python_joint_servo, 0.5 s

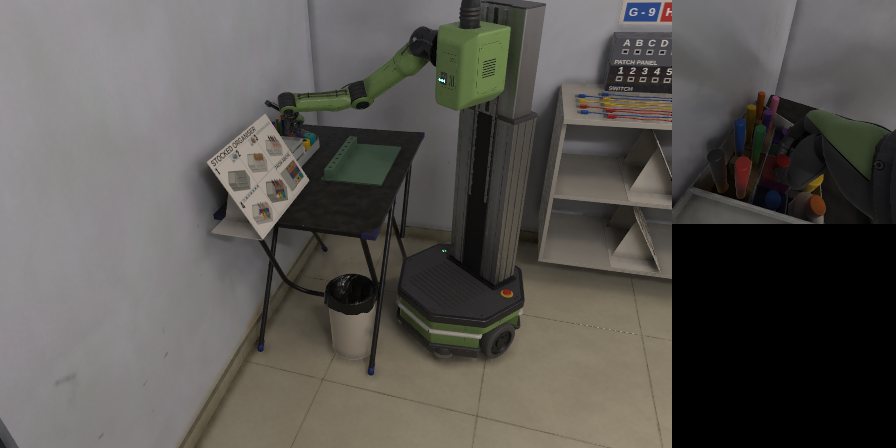R joints 24 45 64 -106 128, 408 -632 794, 15 -26 -95, -85 -53 1, 14, tips 15 32 124, 24 60 125, 6 61 125, -10 43 56. Torso joints 639. Base. Camera 1284 1243 1628, -42 -74 -53, -85 53 -6
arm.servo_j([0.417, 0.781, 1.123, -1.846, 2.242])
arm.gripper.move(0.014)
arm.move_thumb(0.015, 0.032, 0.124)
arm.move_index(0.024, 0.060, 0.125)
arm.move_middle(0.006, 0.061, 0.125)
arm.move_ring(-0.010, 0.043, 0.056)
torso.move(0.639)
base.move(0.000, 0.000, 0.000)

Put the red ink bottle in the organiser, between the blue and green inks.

arm.servo_j([0.377, 0.766, 1.121, -1.785, 2.290])
arm.gripper.move(0.000)
arm.move_thumb(0.018, 0.053, 0.117)
arm.move_index(0.022, 0.051, 0.122)
arm.move_middle(0.006, 0.050, 0.121)
arm.move_ring(-0.010, 0.042, 0.056)
